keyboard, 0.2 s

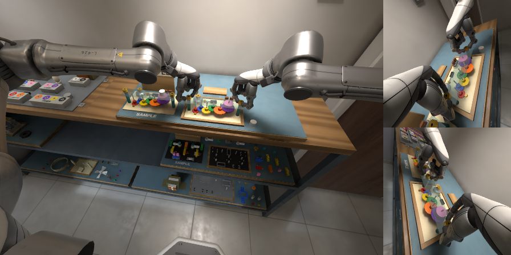R 175 354 441, 0 100 -1, -53 1 85, 4, tips 17 37 122, 19 66 123, 7 48 69, -10 45 61. L -13 351 471, -2 100 -2, -77 -2 -63, 9, tips 17 -33 122, 18 -70 124, 7 -47 80, -11 -43 71. Base. Camera 1296, 0 73 68, 100 0 0

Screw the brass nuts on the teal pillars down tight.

R> e23 x4 thumb -1 -7 3 index -1 6 3 middle 0 0 2 ring -1 1 0 L> q23 x4 thumb 0 -3 0 index -1 -3 0
